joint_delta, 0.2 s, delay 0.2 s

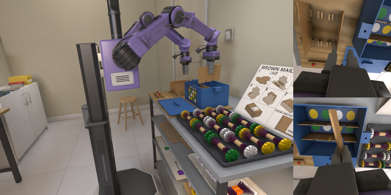R joints 129 -12 21 60 16 -82 36, 598 -34 231, -1 4 -100, 21 -98 -4, 6. L joints 142 -7 -5 90 34 -62 6, 552 221 191, 0 -8 -100, -1 -100 8, 26. Torso joints 757. Base. Camera -6 -997 407, 18 94 -29, 97 -21 -7

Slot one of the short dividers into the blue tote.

R489486489491490501505494 L440465489494472569497500 B500500500
